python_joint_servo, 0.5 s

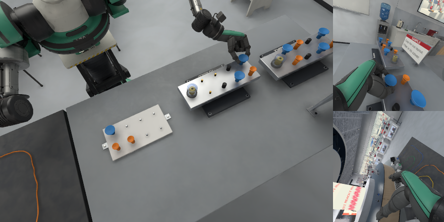R joints 79 18 13 126 -33 -106 96, 424 -485 493, 95 -30 10, -26 -91 -32, 96, tips 15 -12 123, 21 106 124, 4 106 125, -13 107 122, -28 104 102. L joints 73 94 -71 115 26 -60 147, 560 513 92, 78 -6 -63, -10 -99 -2, 12, tips 15 -28 124, 15 -65 125, 7 -44 65, -10 -42 58, -22 -41 53. Torso joints 186. Base. Camera 850 22 665, -41 17 -90, 53 85 -8
right.servo_j([1.381, 0.321, 0.228, 2.201, -0.571, -1.859, 1.670])
right.gripper.move(0.096)
right.move_thumb(0.015, -0.012, 0.123)
right.move_index(0.021, 0.106, 0.124)
right.move_middle(0.004, 0.106, 0.125)
right.move_ring(-0.013, 0.107, 0.122)
right.move_little(-0.028, 0.104, 0.102)
left.servo_j([1.273, 1.643, -1.234, 2.011, 0.460, -1.044, 2.558])
left.gripper.move(0.012)
left.move_thumb(0.015, -0.028, 0.124)
left.move_index(0.015, -0.065, 0.125)
left.move_middle(0.007, -0.044, 0.065)
left.move_ring(-0.010, -0.042, 0.058)
left.move_little(-0.022, -0.041, 0.053)
torso.move(0.186)
base.move(0.000, 0.000, 0.000)

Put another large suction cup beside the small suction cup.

left.servo_j([1.272, 1.676, -1.233, 2.041, 0.467, -1.041, 2.562])
left.gripper.move(0.019)
left.move_thumb(0.015, -0.022, 0.124)
left.move_index(0.015, -0.071, 0.126)
left.move_little(-0.021, -0.041, 0.053)
